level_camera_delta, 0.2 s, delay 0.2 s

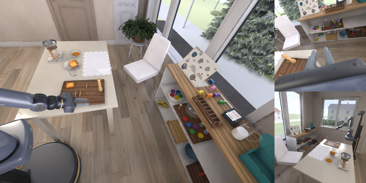R -247 629 440, 76 49 43, 49 1 -87, 24. Base. Camera 942, 8 74 66, 99 -11 0

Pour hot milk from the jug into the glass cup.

R501500500 B598462477
